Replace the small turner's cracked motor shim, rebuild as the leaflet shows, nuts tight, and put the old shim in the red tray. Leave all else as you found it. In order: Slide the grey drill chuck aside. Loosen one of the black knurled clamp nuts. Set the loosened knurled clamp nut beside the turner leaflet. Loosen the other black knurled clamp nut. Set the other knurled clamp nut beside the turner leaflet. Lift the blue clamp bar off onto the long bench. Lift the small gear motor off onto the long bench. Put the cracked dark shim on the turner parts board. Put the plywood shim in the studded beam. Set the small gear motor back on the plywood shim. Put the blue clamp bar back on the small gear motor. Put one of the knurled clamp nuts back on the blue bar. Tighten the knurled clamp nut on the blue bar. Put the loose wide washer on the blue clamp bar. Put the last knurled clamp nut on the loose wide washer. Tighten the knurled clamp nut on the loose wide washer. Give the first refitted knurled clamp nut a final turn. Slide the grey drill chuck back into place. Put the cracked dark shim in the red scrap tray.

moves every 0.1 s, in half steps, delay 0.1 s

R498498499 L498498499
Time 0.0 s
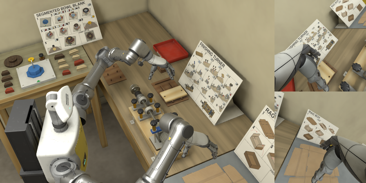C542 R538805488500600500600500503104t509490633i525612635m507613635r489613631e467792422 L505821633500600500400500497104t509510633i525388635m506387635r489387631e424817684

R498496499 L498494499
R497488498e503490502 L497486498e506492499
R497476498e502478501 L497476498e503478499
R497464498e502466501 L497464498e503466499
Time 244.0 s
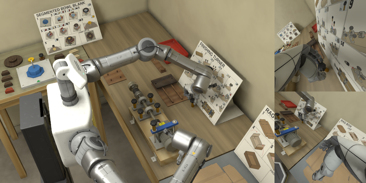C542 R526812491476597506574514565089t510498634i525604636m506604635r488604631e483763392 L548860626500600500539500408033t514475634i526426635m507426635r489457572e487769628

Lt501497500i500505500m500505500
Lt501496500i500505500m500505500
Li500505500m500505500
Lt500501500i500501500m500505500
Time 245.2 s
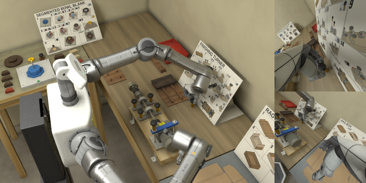C542 R526812491476597506574514565089t510498634i525604636m506604635r488604631e483763392 L548860626500600500539500408024t515471634i526431635m507432635r489456566e487769628

L496494502t501485496i498509497r500499497
L496476502t501485496r500499497
L497452501t501484496m499508497r500499497
L497424501t501484495
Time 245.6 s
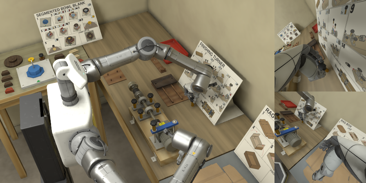C542 R526812491476597506574514565089t510498634i525604636m506604635r488604631e483763392 L548855626500600500539500408024t515471634i526431635m507432635r489455562e486766629

L497404498500498500500t501483495r500499499
L496392495500488500500t501482495i498510497r500499499
L493392489499474502500t501481495m500508497
L490396482499446502500t501481495
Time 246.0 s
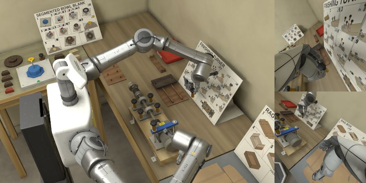C542 R526812491476597506574514565089t510498634i525604636m506604635r488604631e483763392 L547832624500600500551500414023t515471634i526431635m506432635r489454560e484754630

L486402477499422502500t501481495e516476456
L483408471500410500500t501482495e521476447
L482410463500408500500t501482495e518480452
L477424453500408500500t501482495e512480461
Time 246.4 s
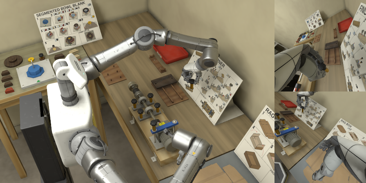C542 R526812491476597506574514565089t510498634i525604636m506604635r488604631e483763392 L544813617500600500592500462023t515471634i526431635m506432635r489454560e486748622

L471444445499408502500t501482495e502480478
L465470431497406501500t501482495e492484505
L460488419497406501500t501482495
L457498413497406501500t501482495
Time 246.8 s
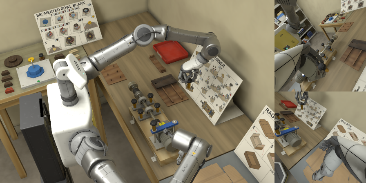C542 R526812491476597506574514565089t510498634i525604636m506604635r488604631e483763392 L537807602500600501596499527023t515471634i526431635m506432635r489454560e483742623

L455502409497406501500t501482495
L455502409497406501500t501482495
L455502409496406500500t500482495
L455502409496406500500t500482495
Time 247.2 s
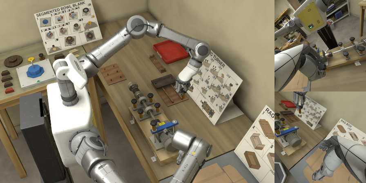C542 R526812491476597506574514565089t510498634i525604636m506604635r488604631e483763392 L530808585500600502565498576023t515471634i526431635m506432635r489454560e474735635

L453500408494408499500t500482495
L455500409494408499500t500482495
L458502416496414500500t500482495
L467510435496434500500t500482495
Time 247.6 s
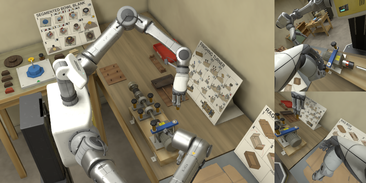C542 R526811491476597506574514565089t510498634i525604636m506604635r488604631e483763392 L521809566499600502507498600023t515471634i526431635m506433635r489454560e464726641

L478518459497454498500t500482495i498511497
L489528479497476498500t500482495
L494532494t500482495
L497524501t500482495
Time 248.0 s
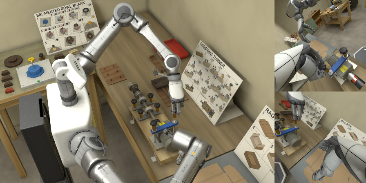C542 R526812491476597506574514565089t510498634i525604636m506604635r488604631e483763393 L518815561500600500486500599023t515471634i526431635m506433635r489454560e463725641

Lt500482495
Lt500482495
Lt500482495
Lt500482495
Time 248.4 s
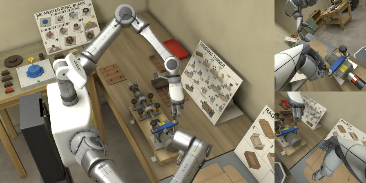C542 R526812491476597506574514565089t510498634i525604636m506604635r488604631e483763392 L518815560500600500486500599023t515471634i526431635m506433635r489454560e464726641

Lt500482495
L498500503t499482495
L496504502t499482495
L494508501t499482495
L496508500t499482495
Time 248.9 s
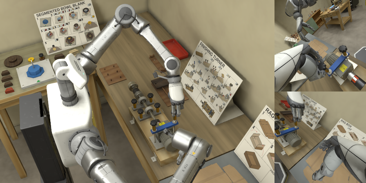C542 R526812491476597506574514565089t510498634i525604636m506604635r488604631e483763392 L518816561500600500486500599023t515471634i526431635m506433635r489454560e464727641

L497508501t499482495m500506498
L496508502t499482495
L496508502t499482495
L497508501t499482495
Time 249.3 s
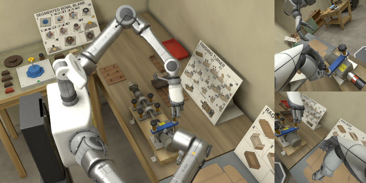C542 R526812491476597506574514565089t510498634i525604636m506604635r488604631e483763392 L518818561500600500486500599023t515471634i526431636m506433635r489454560e465728641

L499508502t499482495
L499508502t499482495
L498506503t499482495
L496504502t499482495
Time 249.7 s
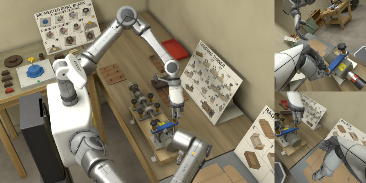C542 R526812491476597506574514565089t510498634i525604636m506604635r488604631e483763392 L518820560500600500486500599023t515471634i526431636m506433635r489454560e465729641

L497498501t499482495
Lt499482495
Lt499482495
Lt498482495
